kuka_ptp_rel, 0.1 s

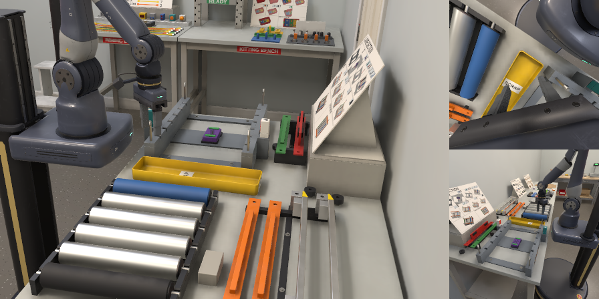R joints 13 9 127 0 44 120, 294 -54 155, 0 0 -100, -73 68 0, 60. Torso joints 570. Base. Camera 703 -1260 666, -15 90 -42, 98 17 3

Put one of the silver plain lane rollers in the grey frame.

PTP_REL {A1 3.87, A2 3.07, A3 -2.91, A4 -0.73, A5 0.02, A6 3.12}
